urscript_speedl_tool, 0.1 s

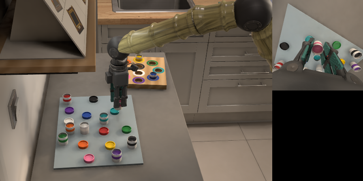R -40 879 1218, 0 100 0, 32 0 -95, 32. Camera 1833, 2 56 83, 100 -3 0

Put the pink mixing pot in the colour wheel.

speedl(in_tool([0.079, -0.196, -0.026, 0.00, 0.00, 0.00]), a=5)
rq_move(254)
